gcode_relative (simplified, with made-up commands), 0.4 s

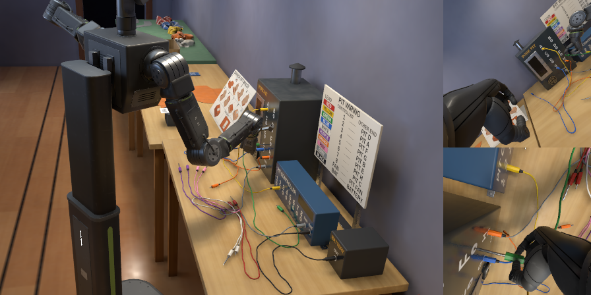R 561 -159 162, 77 52 -37, -36 -13 -92, 1, tips 12 28 90, 15 47 92, 6 38 52, -9 36 47, -18 35 43. L 401 299 353, 29 -17 -94, -82 47 -34, 13, tips 14 -22 90, 14 -58 92, 5 -37 62, -8 -34 55, -18 -33 50. Base. Camera -832 -1374 994, 64 65 -42, 73 -68 5

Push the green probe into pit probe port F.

T1 G91 G1 X-3.8 Y2.3 Z0.0 A0.0 B0.0 C0.0 S0.0
T1 M100 (thumb) -1.2 -8.2 7.1
T1 M100 (index) -1.3 8.0 6.9
T2 G91 G1 X0.0 Y0.0 Z0.1 A0.0 B0.0 C0.0 S13.4
